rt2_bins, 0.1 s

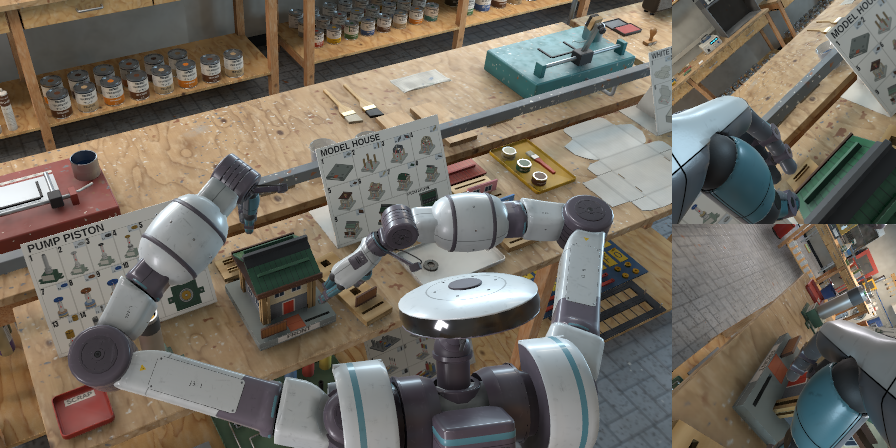R 585 140 108, 34 18 -92, -43 90 2, 60, tips 21 3 154, 21 113 155, 8 54 93. L 663 359 302, 0 -1 -100, -100 -1 0, 18, tips 21 -39 153, 34 -77 154, 9 -77 154. Camera -663 388 1449, 74 -14 -66, -16 -99 3

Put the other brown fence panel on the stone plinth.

0 133 115 127 128 128 130 125 128 128 128 128 128 128 128 128 128 128 128 128 128 128 128 215 128 128 128 128 128 128 128 128 128
